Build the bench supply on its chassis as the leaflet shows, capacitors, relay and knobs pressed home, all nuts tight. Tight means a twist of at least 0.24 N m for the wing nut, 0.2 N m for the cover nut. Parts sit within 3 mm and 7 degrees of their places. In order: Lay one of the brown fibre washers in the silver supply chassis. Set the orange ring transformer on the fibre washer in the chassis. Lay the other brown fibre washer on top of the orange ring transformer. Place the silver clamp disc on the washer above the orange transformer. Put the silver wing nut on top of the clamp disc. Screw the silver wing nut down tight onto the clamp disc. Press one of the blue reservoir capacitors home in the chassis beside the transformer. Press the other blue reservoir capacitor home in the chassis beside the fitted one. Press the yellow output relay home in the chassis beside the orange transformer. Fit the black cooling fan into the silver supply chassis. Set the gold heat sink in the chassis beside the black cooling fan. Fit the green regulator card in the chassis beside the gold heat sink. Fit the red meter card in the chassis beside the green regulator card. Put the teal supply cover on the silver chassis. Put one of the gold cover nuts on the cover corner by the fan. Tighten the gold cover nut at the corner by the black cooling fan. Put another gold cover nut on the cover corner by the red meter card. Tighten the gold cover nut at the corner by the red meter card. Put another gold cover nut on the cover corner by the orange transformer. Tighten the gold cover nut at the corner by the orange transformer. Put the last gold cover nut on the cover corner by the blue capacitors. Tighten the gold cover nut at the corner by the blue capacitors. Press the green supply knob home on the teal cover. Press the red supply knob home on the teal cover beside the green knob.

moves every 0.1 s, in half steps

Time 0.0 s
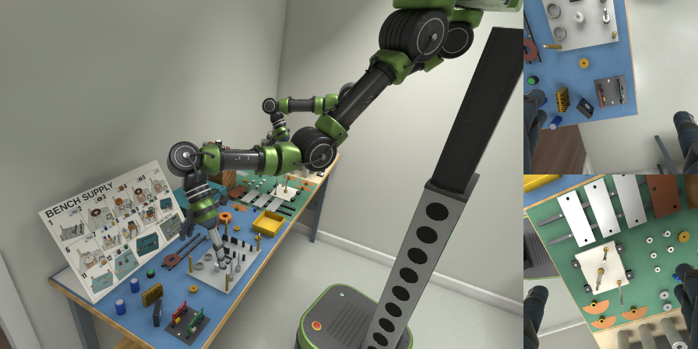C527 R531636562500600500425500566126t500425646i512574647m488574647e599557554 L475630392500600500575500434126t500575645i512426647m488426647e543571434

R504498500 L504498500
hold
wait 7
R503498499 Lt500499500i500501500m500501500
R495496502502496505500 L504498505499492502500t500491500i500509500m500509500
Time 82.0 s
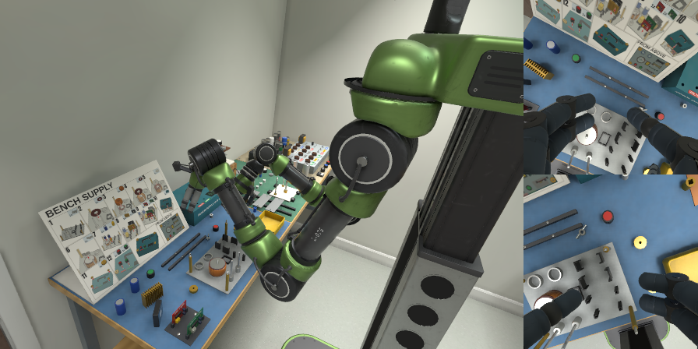C527 R491649470483598511566503575052t500464632i512534633m488534633e588635463 L456627439468594511513493599033t500526645i512476647m488476647e527631378

R533438617506500510500 L512524536473580503500m500499500
R533438617507500508500 L511524534475580504500
R532438619508502509500 L510530531480574507500
R533438620508502509500 L509536533486568513500
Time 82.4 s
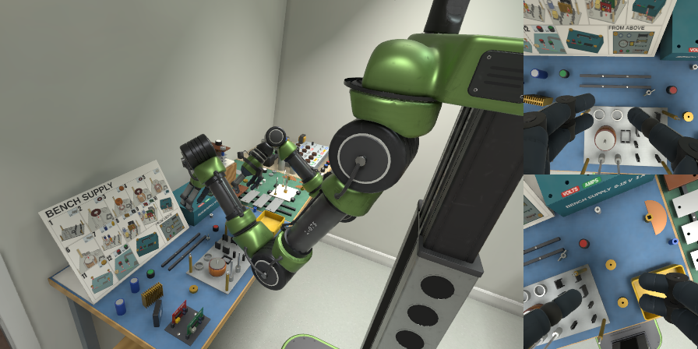C527 R496639489477596514566505575052t500464632i512534633m488534633e586634467 L458631445470595511554507584034t500526645i512476647m488475647e522628383

R533440620507502511500 L509542533492562518500
R534440618506500510500 L509544533494558522500
R533442613507500508500 L507548532495556525500
R530444606507500508500 L506548531495556529500
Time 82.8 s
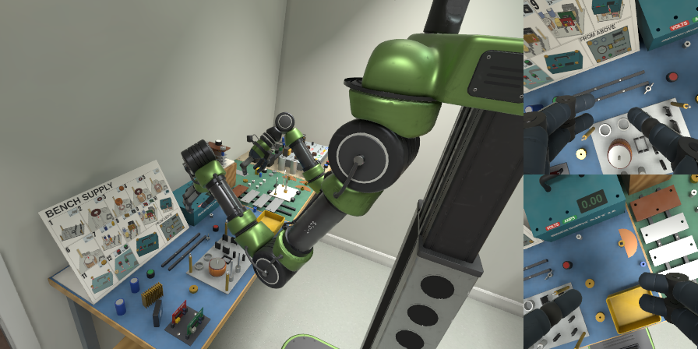C527 R501629508471594517566506575052t500464632i512534633m488534633e583633473 L459638451464592518577518561034t500526645i512476647m488475647e524628384

R525454585 L504550530491556532500
R519466564504500505500 L503552527488558534500
R512480536 L501552526483562539500
L499552522478568543500
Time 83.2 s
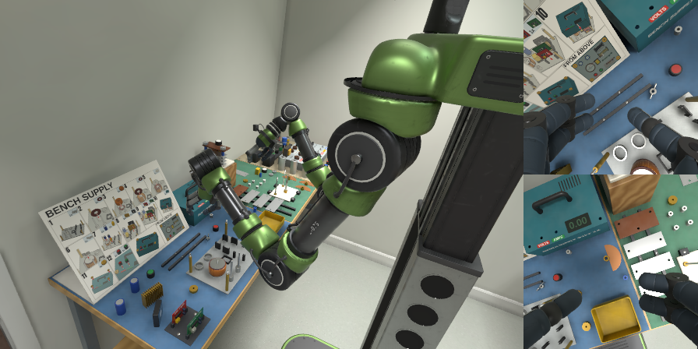C527 R504624521468593519566507575052t500464632i512534633m488534633e580631480 L459647456455585526587537532034t500526645i512476647m488475647e527630384

R502494504502502501500 L495552520474576545500
L493550517470578545500
R501498498 L496536511477558533500
L499518506485534519500
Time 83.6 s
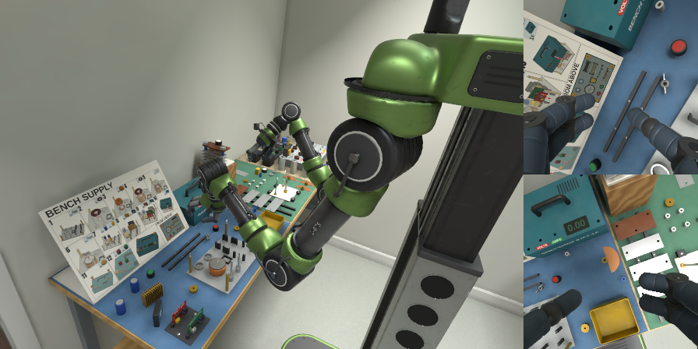C527 R504623521468593520566506575052t500464632i512534633m488534633e580631480 L458655459447578534580559490034t500526645i512476647m488475647e530630384

hold
hold
hold
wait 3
R502498497 L500498496
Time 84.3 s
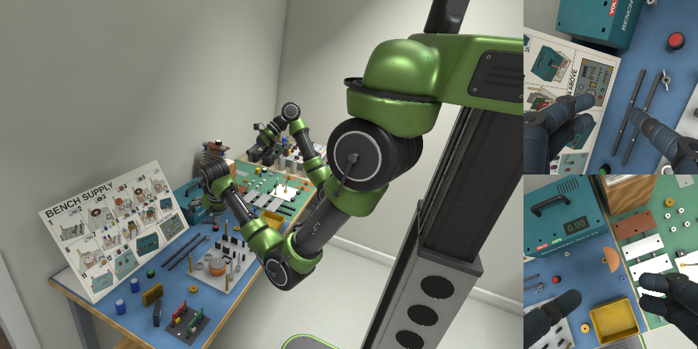C527 R504623521468593520566506575052t500464632i512534633m488534633e580631480 L458656460447577535578561484034t500526645i512476647m488475647e530630384

R500498496
hold
hold
R501498498
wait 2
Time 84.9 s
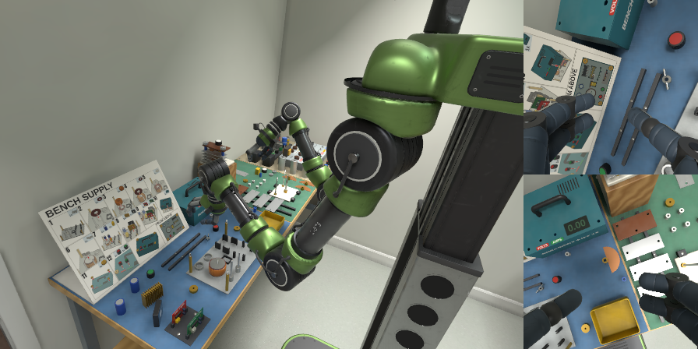C527 R504623521468593520566506575052t500464632i512534633m488534633e580631480 L457655459447577535578561484034t500526645i512476647m488475647e530630384

L496512502484532516500
L491526504467566530500
L488532505451594539500
L489528503442606538500
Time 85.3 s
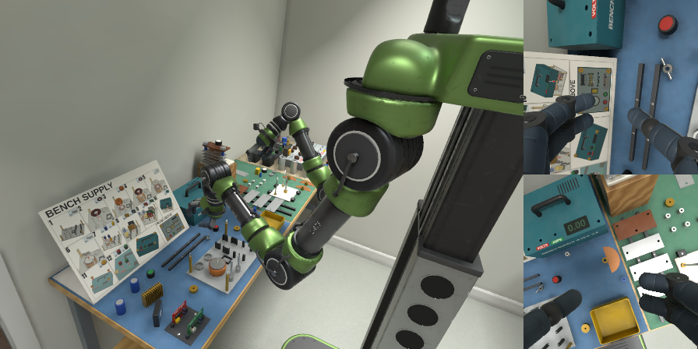C527 R504623521468593520566506575052t500464632i512534633m488534633e580631480 L456658460447576538566565464034t500526645i512476647m488475647e531630385

L492520502437608531500
L496512500434606523500
L502506501434600515500
L506500501436592508500
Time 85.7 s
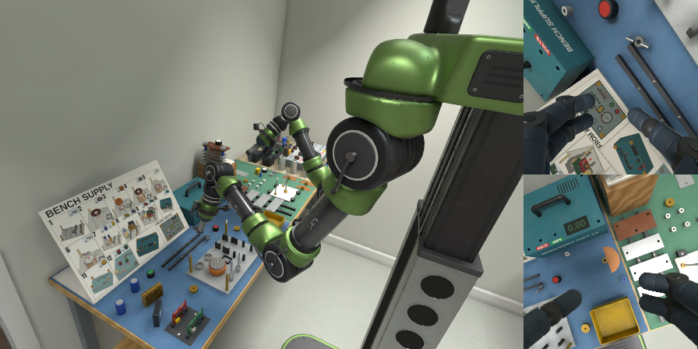C527 R504623521468593520566506575052t500464632i512534633m488534633e580631480 L455661461459582540512548413034t500526645i512476647m488475647e529628389

L512498502437584501500
L516494504443576495500
L520494505448566491500
L524492507451560489500
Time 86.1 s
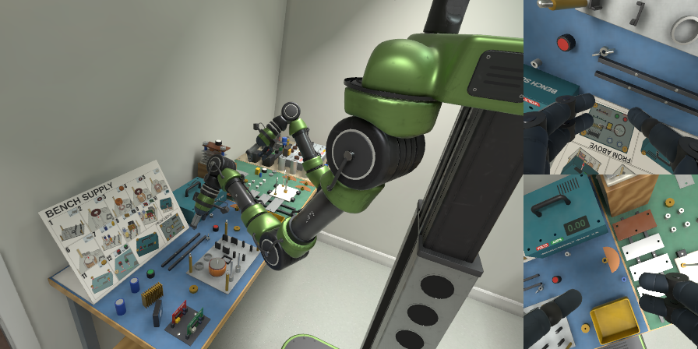C527 R504623521468593520566506575052t500464632i512534633m488534633e580631480 L457661461475593525471518406034t500526645i512476647m488475647e527625396

L526492508455554486500
L527494509459552484500
L524498511466554483500
L521504512474558485500
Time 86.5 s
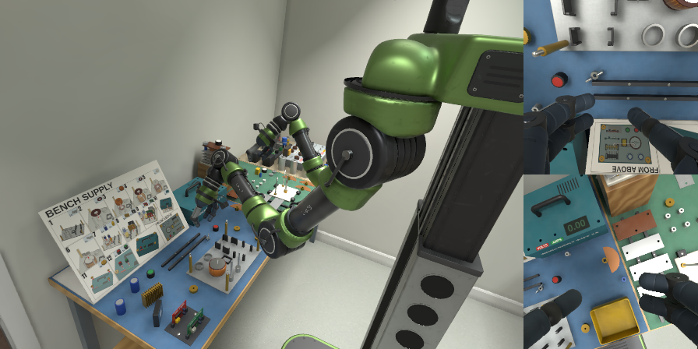C527 R504623521468593520566506575052t500464632i512534633m488534633e580631480 L462661463488599508445500417034t500526645i512475647m488475647e525622402

L516512512481568489500
L512520511488574493500
L507524511491580495500
L507526513493582496500
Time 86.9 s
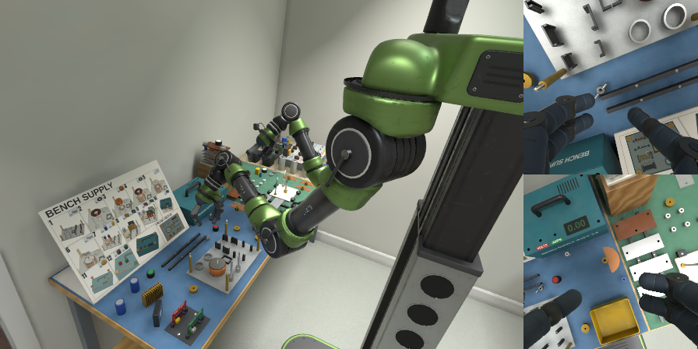C527 R504623521468593520566506575052t500464632i512534633m488534633e580631480 L464664465495600502417497444034t500526645i512475647m488475647e527623401

L504524514495584497500
L504526514497584498500
L504524514498582496500
L505522512498576496500
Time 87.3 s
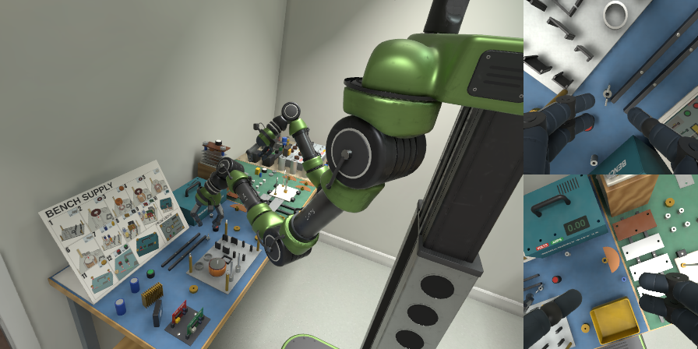C527 R504623521468593520566506575052t500464632i512534633m488534633e580631480 L465668467498600500401498488034t500526645i512475647m488475647e530626397

L504518509499562497500
L502512505501546498500
L502508501501528498500
hold
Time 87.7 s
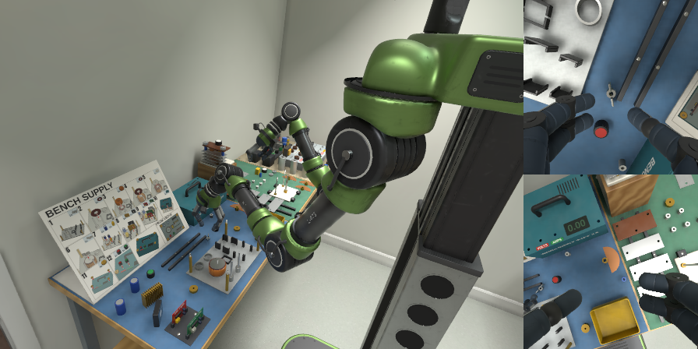C527 R504623521468593520566506575052t500464632i512534633m488534633e580631480 L465671469500600500402500518034t500526645i512475647m488475647e530627395

hold
hold
hold
L501516498500498500500
